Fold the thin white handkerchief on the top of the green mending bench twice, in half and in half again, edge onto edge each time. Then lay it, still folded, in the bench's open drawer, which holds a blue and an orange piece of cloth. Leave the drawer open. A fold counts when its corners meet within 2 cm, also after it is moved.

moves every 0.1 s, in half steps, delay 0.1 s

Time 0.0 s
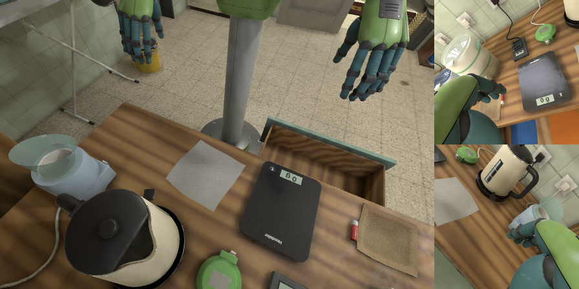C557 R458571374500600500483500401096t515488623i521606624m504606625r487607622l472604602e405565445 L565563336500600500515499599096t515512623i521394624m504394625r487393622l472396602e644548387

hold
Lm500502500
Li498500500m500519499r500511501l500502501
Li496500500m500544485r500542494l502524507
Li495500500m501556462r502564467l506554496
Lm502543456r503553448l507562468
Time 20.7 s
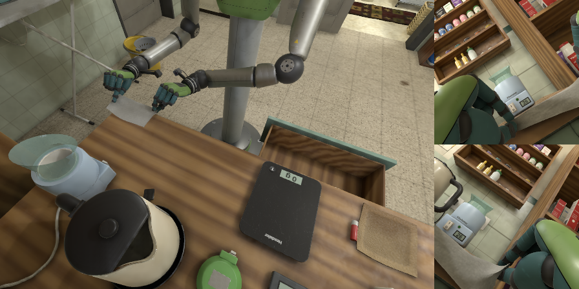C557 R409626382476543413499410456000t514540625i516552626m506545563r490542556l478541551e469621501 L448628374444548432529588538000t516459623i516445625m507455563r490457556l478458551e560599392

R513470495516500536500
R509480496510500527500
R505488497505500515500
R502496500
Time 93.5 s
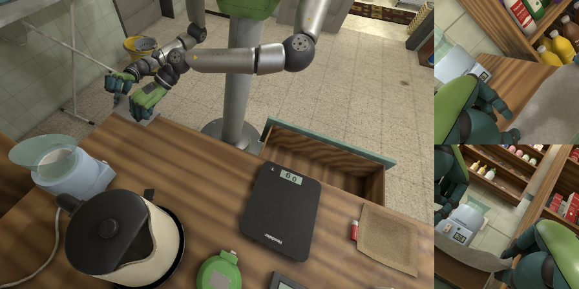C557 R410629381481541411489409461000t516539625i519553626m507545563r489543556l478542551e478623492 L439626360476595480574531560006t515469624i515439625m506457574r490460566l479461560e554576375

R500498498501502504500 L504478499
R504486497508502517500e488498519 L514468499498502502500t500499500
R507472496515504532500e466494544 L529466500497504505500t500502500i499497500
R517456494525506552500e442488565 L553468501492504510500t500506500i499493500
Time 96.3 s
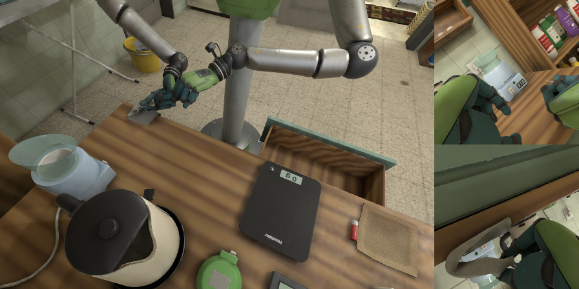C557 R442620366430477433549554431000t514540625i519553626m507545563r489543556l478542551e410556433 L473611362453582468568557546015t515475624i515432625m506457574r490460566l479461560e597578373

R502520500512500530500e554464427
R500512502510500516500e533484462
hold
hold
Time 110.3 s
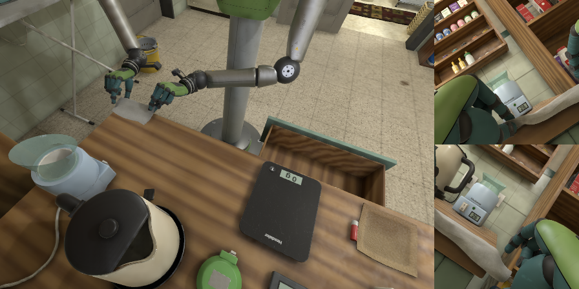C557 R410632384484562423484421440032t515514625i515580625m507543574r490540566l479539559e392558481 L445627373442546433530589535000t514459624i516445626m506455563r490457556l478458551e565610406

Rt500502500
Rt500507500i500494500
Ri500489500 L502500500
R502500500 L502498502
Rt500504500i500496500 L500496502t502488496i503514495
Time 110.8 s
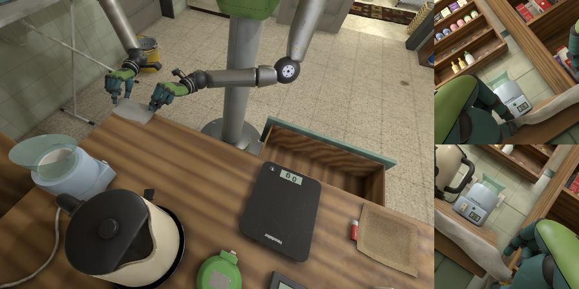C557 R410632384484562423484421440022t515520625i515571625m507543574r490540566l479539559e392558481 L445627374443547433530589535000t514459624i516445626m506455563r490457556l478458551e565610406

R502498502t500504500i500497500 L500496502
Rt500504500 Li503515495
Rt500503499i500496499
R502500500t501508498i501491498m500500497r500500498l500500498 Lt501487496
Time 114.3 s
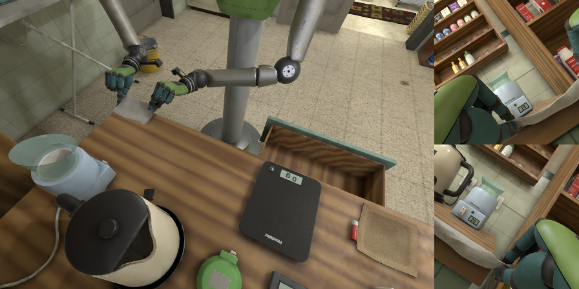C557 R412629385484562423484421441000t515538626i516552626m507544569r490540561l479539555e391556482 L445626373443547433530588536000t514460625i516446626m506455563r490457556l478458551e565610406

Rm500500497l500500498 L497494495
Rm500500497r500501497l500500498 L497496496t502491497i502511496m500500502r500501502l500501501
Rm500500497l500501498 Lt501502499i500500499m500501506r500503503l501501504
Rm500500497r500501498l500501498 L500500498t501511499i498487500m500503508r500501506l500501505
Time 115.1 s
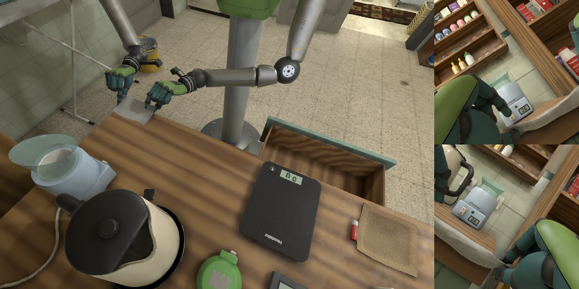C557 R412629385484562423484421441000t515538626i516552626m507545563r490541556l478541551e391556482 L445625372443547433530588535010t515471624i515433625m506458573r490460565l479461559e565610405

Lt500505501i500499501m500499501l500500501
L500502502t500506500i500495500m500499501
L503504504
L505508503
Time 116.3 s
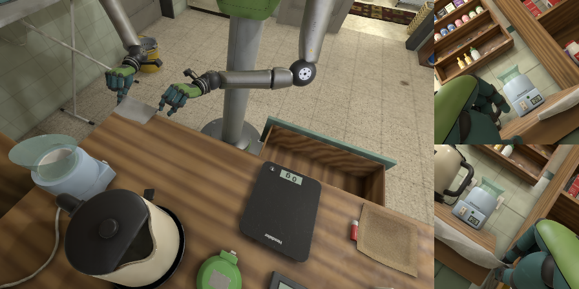C557 R412629385484562423484421441000t515538626i516552626m507545563r490543556l478542551e391556482 L461623368443550435533587537021t515478624i515428625m506457574r490460566l479461560e582609400

L542456477523522475500e569452440
L534456477528526468500e557430423
L530456479530526467500e545410413
L525462482527522472500
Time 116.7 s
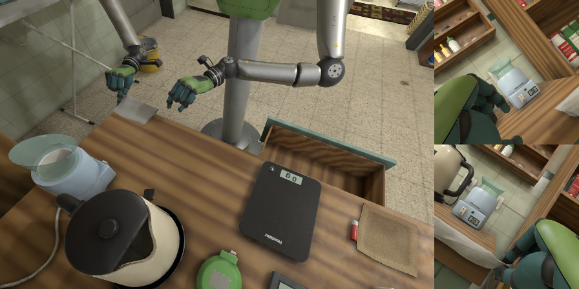C557 R411629385484562423484421441000t515538626i516552626m507545563r490543556l478542551e391556482 L470614363447573457558568545021t515479624i515428625m506457574r490460566l479461560e595594384

L519474486520516479500
L512486491512510487500
hold
L500500500
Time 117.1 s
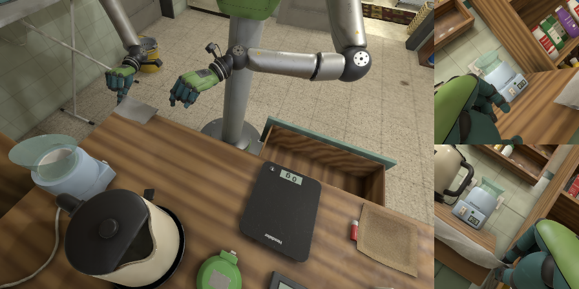C557 R412629385484562423484421441000t515538626i516552626m507545563r490543556l478542551e391556482 L473611362452582468568558545021t515479624i515428625m506457574r490460566l479461560e598583376

hold
R500498500
R504488499503502514500
R507476496507502533500
R519462492514502554500
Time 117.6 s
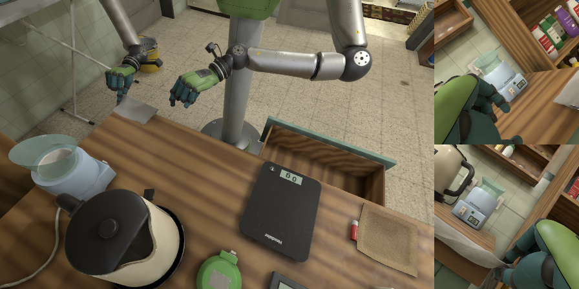C557 R412627385478561424489421439000t515538626i516552626m507545563r490543556l478542551e391555483 L473611362452582468568557545021t515479624i515428625m506457574r490460566l479461560e598584376

R530450486518502574500
R539452482517500580500e499490474
R546460478517496580500e501494457
R552468475518494578500e506500450
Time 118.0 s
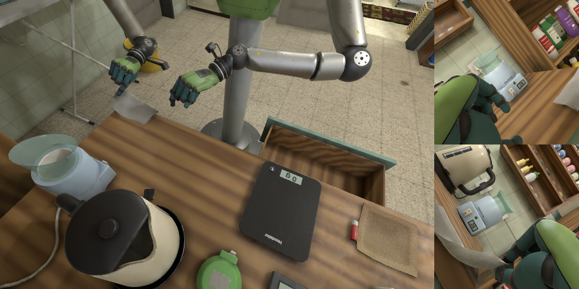C557 R418617382447550431528434430000t514538626i516552626m507545563r490543556l478542551e391553478 L473611362452582468568557545021t515479624i515428625m506457574r490460566l479461560e598584376

R556476474518492578500e508504443
R555488472520492574500e513510436
R557494472524494573500e519522437
R559504471526498576500e526528429 L497490496503500495500
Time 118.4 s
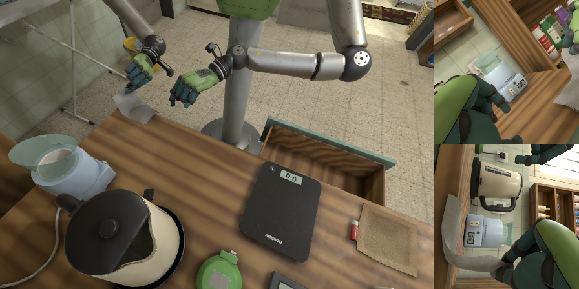C557 R429611376429524434560472425000t514539625i516552626m507545563r490543556l478542551e394555464 L473611362452582468568557545021t515479624i515428625m506457574r490460566l479461560e598584376

R559514471529500580500e536526411 L491478494508498490500t500499500
R550524473529498582500e542518407 L479464490515494483500t500493500i500506500
R541530479529496582500e545512413 L471454488519492475500t500489500i500510500
R528534488527496572500e553486401 L457460491519492474500t500497500i500503500r500500499l500500499
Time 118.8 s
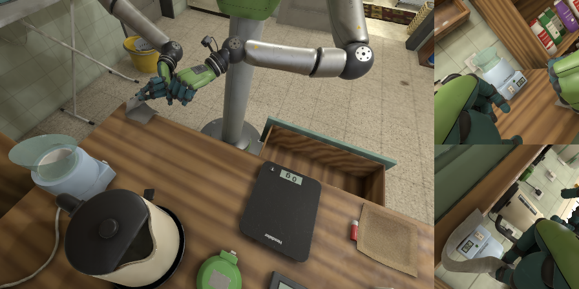C557 R441614370424493436561527425000t514539625i516552626m507545563r490543556l478542551e403560445 L470605360462588473572547552017t515475624i516431625m506457574r490460566l479461560e589573369

R517532492525498560500e568450377 L446474495517492474500r499500500l501500500
R505524495518498547500e571442391 L440488498518490478500t500499500i500503500r499500500
R499516496513500534500e560460424 L439496501517490482500i500503500r500500501
R498510498508500517500e533480462 L447500503511492485500
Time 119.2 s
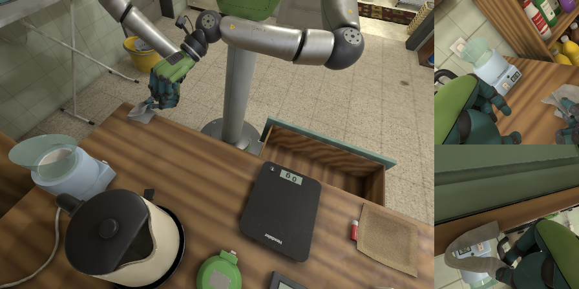C557 R445619368433473431544561433000t514539625i516552626m507545563r490543556l478542551e417550423 L459601359480597484574526562011t515472624i516435625m506457574r489460566l479461560e570565366

L462502502508494490500t500501500r501500500
L480502502505498495500t500497499i500504499r500500499l500500499
R500500500500502500500 L494500499t500498500i500502500l499500500
Ll500500499
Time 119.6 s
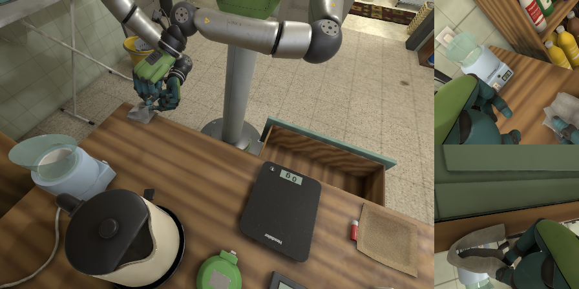C557 R445620368434471431541564435000t514539625i516552626m507545563r490543556l478542551e418550422 L452601360487599489574517565007t515470624i516438625m506457574r490460566l479461559e562563367

Lt500494499i500505499m500500498r500499498l500499498
Lt500499501i500500501m500500501r500500501l501500500
Lt500498500i500502500m499500500r500500501
Lt500503501i500498501m500500501
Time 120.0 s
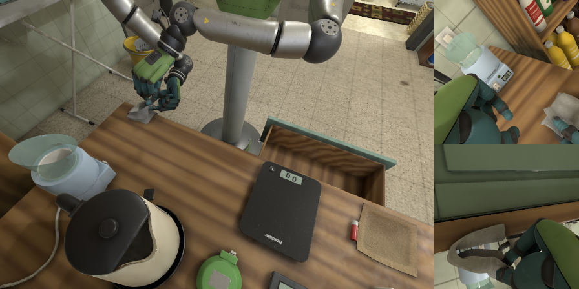C557 R445620368433471431540564434000t514539625i516552626m507545563r490543556l478542551e418550422 L452601360487598489574517565003t515466624i516440625m506457574r490460566l479461559e562563367

hold
Lt500502500
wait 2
R501502504
R500506508
R500508508
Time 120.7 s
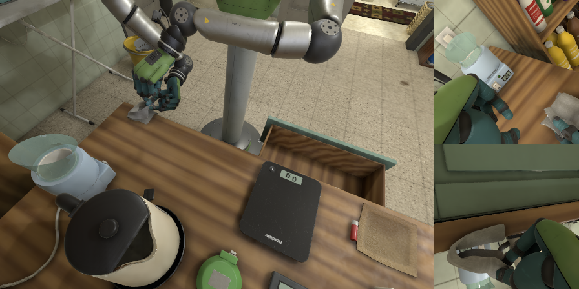C557 R445620368433471431540564434000t514539625i516552626m507545563r490543556l478542551e418551422 L452601360487598489574517565005t515468624i516439626m506457574r490460566l479461559e562563367

R501508506
Rt502511496i501492497m500500503r500499502l500499501
Rt502500498i500502499m500499506r500499504l501499503
R500500500t502493499i499511500m500499510r501497507l501498507
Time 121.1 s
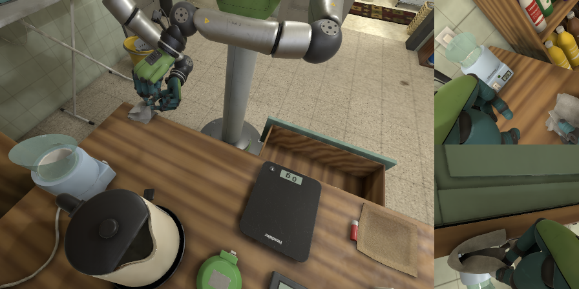C557 R445622369433471431540564434000t513539625i516553626m507545564r490542557l478541551e418551422 L452601360487598489574517565005t515468624i516439626m506457574r490460566l479461559e562563367

Rt502492499i499510499m500499508r500498508l501499505
Rt501492500i499509500m500500505
Rt500496500i500503500r500501503l500500502
Rt500499500m499500501r500500502
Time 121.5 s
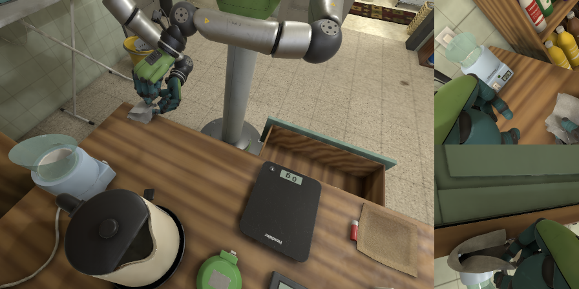C557 R445622369433471431540564434007t515531624i515563625m507544573r490540565l479540557e418551422 L452601360487598489574517565005t515468624i516439626m506457574r490460566l479461559e562563367

Rr500500501l500500502
R500498500
hold
R500496500l500499501
R500496500
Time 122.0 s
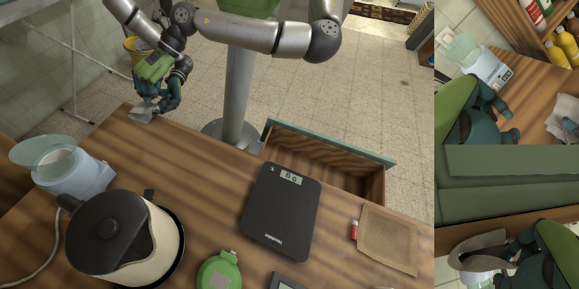C557 R445621369433471431540564434007t515531624i516563625m506544574r490540566l478540559e418551422 L452601360487598489574517565005t515468624i516439626m506457574r490460566l479461559e562563367

R500496500500500498500
hold
R500498500l501500500
hold
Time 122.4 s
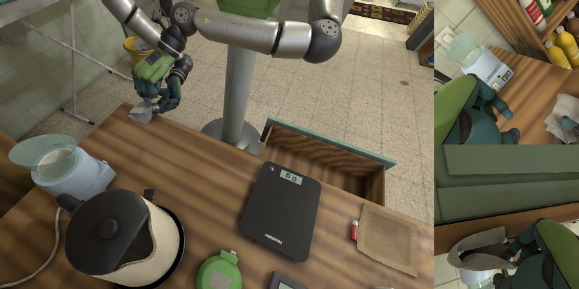C557 R445621369433472431541564434007t515531624i516563625m506544574r490540566l478539560e418551422 L452601360487598489574517565005t515468624i516439626m506457574r490460566l479461559e562563367

hold
hold
R504500497
R507500496
R509500496500500502500
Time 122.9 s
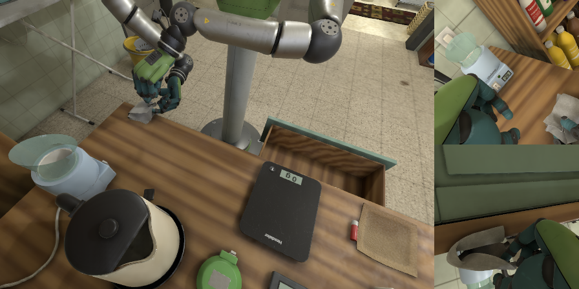C557 R445621369433472431541563434007t515531624i516563625m506544574r490540566l479539560e418551422 L452601360487598489574517565005t515468624i516439626m506457574r490460566l479461559e562563367

R509498496e512496487
R509498496e514494487
R511498496e510496490
R507500496
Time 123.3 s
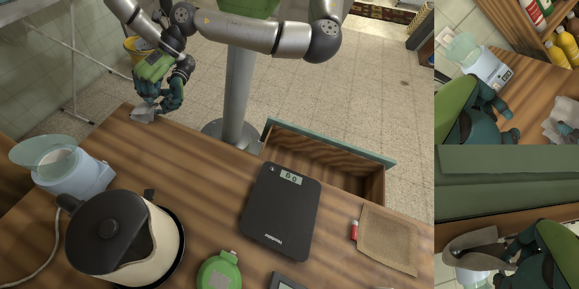C557 R448620368433471431540564435007t515531624i516563625m506544574r490540566l479539560e421550420 L452601360487598489574517565005t515468624i516439626m506457574r490460566l479461559e562563367

R504500497
R502500500
hold
hold
R496500501 L488502502500496498500
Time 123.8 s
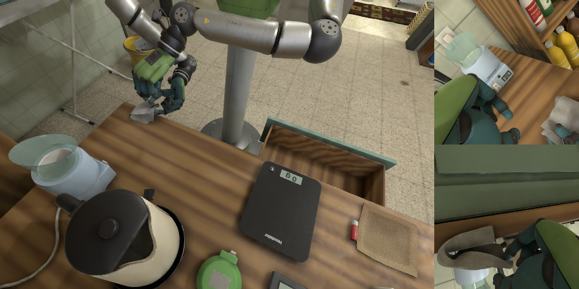C557 R448620368433471431540564434007t515531624i516563625m506544574r490540566l479539560e421551419 L452601360487598489574517565005t515468624i516439626m506457574r490460566l479461559e562563367

R490500502 L474506503502494498500
R486502503 L456508505504492497500
R486502503 L446510505504492497500
R487502505e484502513 L442510508504490497500e433486522
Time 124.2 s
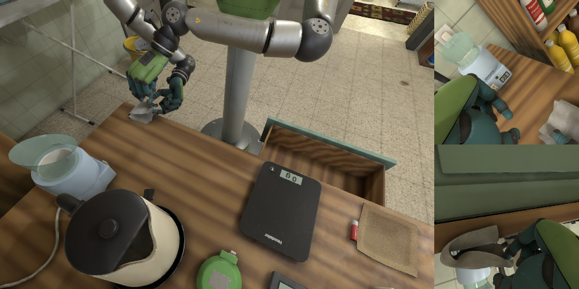C557 R446620368433471431540564434007t515531624i516563625m506544574r490540566l479539560e420550420 L445603360489599490571515569005t515468624i516439626m506457574r490460566l479461559e552563371

R489500504e485502515 L442512508503490495500e433468520
R490500502 L446516507503490495500e436476526
R492500502 L452524506504490497500e443496530
L466538505
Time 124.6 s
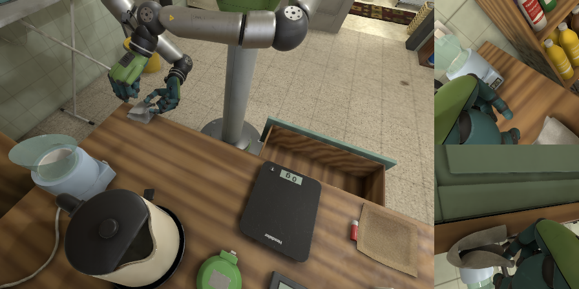C557 R444621369433471431540564434007t515531624i516563625m506544574r490540566l479539560e417550422 L435605362493599492567511574005t515468624i516439626m506457574r490460566l479461559e541559375

L483550506
L495544503
L496534503
L498516500
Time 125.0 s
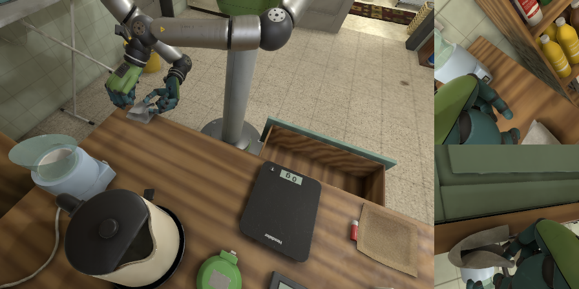C557 R443621369433471431540564434007t515531624i516563625m506544574r490540566l479539560e417550423 L430615363494599492565510576005t515468624i516439626m506457574r490460566l479461559e535564380

hold
L500500500500498500500
hold
hold
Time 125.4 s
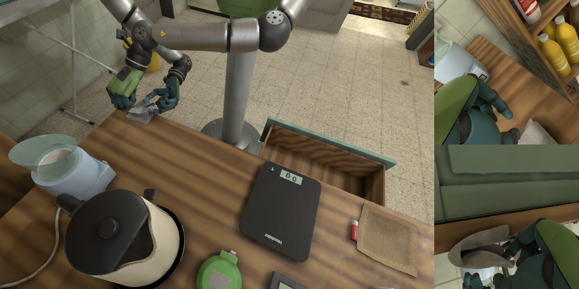C557 R443621369433471431540564434007t515531624i516563625m506544574r490540566l479539560e417550423 L429617363493599492564510576005t515468624i516439626m506457574r490460566l479461559e535564380

R502500500 L496512503
R504500497 L491524504
L491528504
R502500500 L496526503
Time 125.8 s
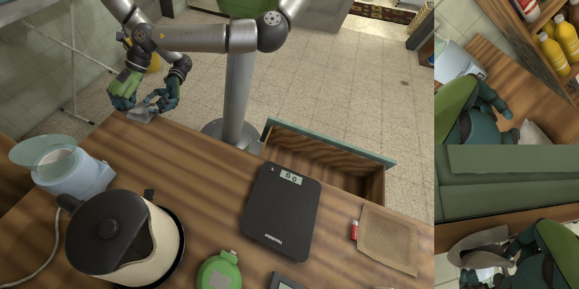C557 R444621369433471431540564434007t515531624i516563625m506544574r490540566l479539560e417550422 L428620364493599492564510576005t515468624i516439626m506457574r490460566l479461559e533566382

L500524502
L500520500
L500512498
hold
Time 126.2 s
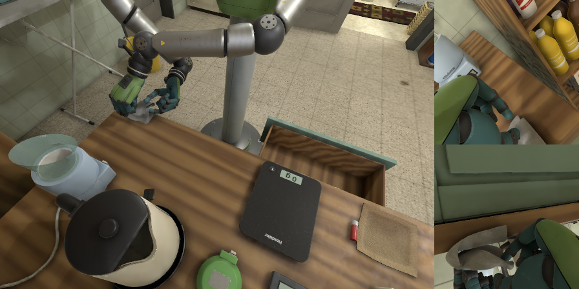C557 R444621369433471431540564434007t515531624i516563625m506544574r490540566l479539560e418550422 L428625364494599492564510576005t515468624i516439626m506457574r490460566l479461559e533568384

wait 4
L500502500
hold
hold
L498502500
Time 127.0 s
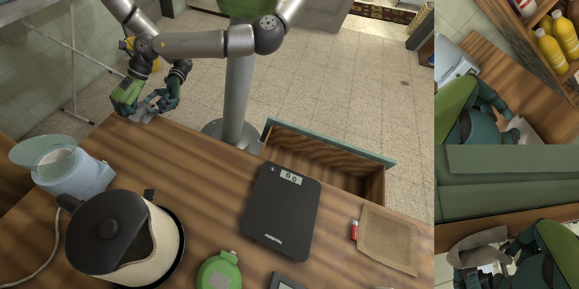C557 R444621369433471431540564434007t515531624i516563625m506544574r490540566l479539560e418550422 L428625364493599492564510576005t515468624i516439626m506457574r490460566l479461559e533568384

hold
hold
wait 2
L500502500
hold
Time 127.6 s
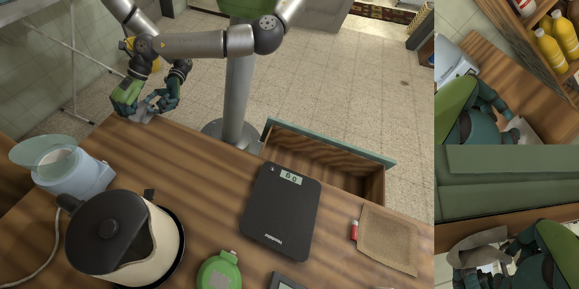C557 R444621369433471431540564434007t515531624i516563625m506544574r490540566l479539560e418550422 L428626364493599492564510576005t515468624i516439626m506457574r490460566l479461559e533568384

L500502500
L500502500
L500504500
hold
L500502500
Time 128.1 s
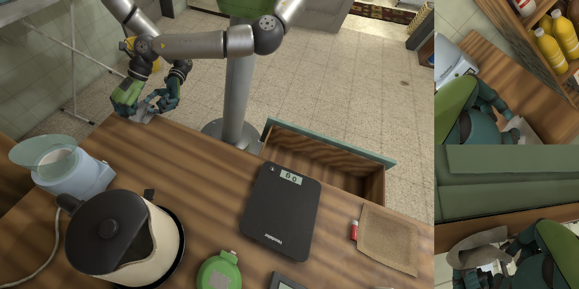C557 R444621369433471431540564434007t515531624i516563625m506544574r490540566l479539560e418550422 L428626364493599492564510576005t515468624i516439626m506457574r490460566l479461559e533569384

L500502500
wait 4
L500502500t499500501
hold
L500504500
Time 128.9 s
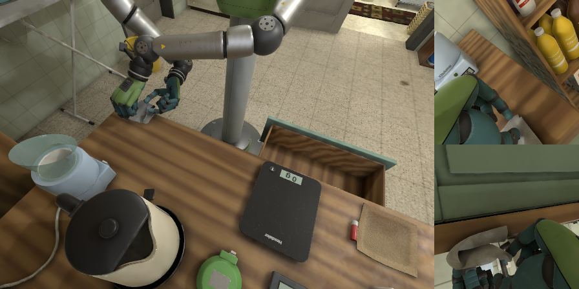C557 R444621369433471431540564434007t515531624i516563625m506544574r490540566l479539560e418550422 L428627364493599492564510576005t515468625i516439626m506457574r490460566l479461559e533569384

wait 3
L502502498
hold
Lt500501500
Lt500501499
hold
hold
R509498496500500498500
R523496493499498496500
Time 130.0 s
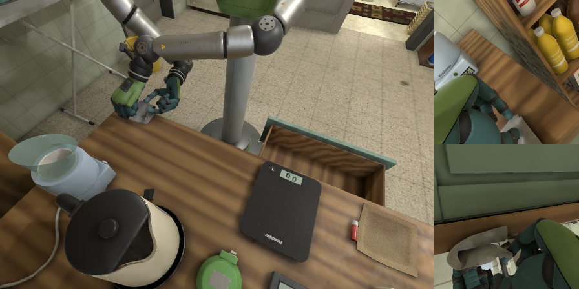C557 R444620369433471431540564434007t515531624i516563625m506544574r490540566l479539560e418551422 L428627364493599492564510576005t515468624i516439626m506457574r490460566l479461559e533569384

R535494493496498493500
R539494500496500489500 Lt499500501
R537496519493500487500e501526506
R531498539493500485500e490536521
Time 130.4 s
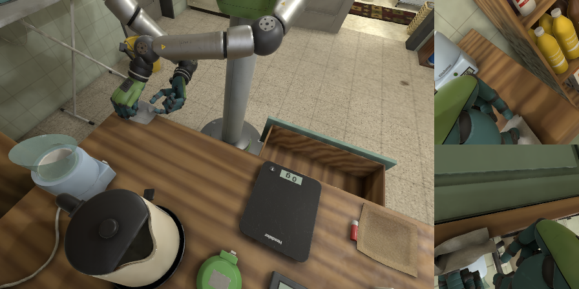C557 R452619368432474432545559433007t515531624i516563625m506544574r490540566l479539560e420554421 L428627364493599492564510576005t515468624i516439626m506457574r490460566l479461559e533569384

R526496546492500483500e485538526
R520494547490502480500e480538533 L500502500t499501500
R498496549484506461500e452550573
R470496551477510437500e428558622
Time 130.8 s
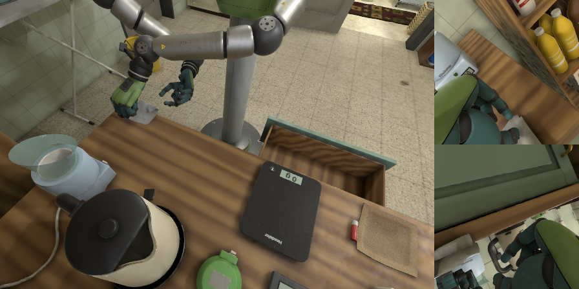C557 R457619378428480434552547429007t515531624i516563625m506544574r490540566l479539560e414563431 L428627364493599492564510576004t515467624i516439626m506457574r490460566l479461559e533569384

R454492555472514426500e426548642
R450490553472514424500e440520623
R445488550472514426500e450490604
R440486545473512428500e455470597
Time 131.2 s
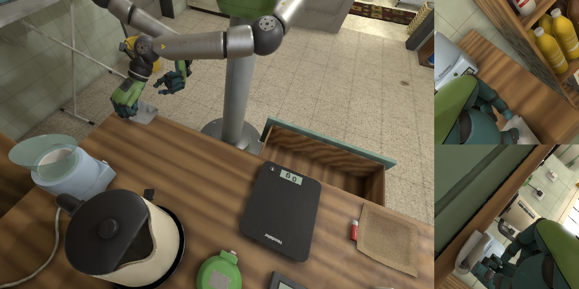C557 R446618391418511443557499418007t515531624i516563625m506544574r490540566l479539560e400568458 L428627364493599492564510576004t515467624i516439626m506457574r490460566l479461559e533569384

R432482537478508425500e454446610
R424478528485504419500e455424628 Lt500502500
R419474521487500421500e468414638
R414474518488500423500
